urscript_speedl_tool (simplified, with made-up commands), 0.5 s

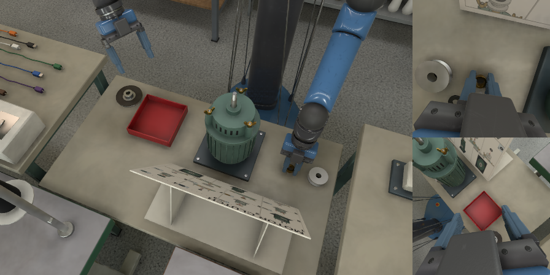R -209 611 600, 30 87 -40, -80 0 -59, 80. L 242 898 404, -10 97 -24, -93 0 37, 22. Base. Camera 914, -2 86 50, 100 3 0

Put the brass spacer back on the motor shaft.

right: speedl(in_tool([0.000, 0.000, 0.000, 0.00, 0.00, 0.00]), a=5)
right: rq_move(37)
left: speedl(in_tool([0.038, 0.000, -0.138, -0.02, 0.00, 0.09]), a=5)
left: rq_move(255)
set_base([0.000, 0.000, 0.000])
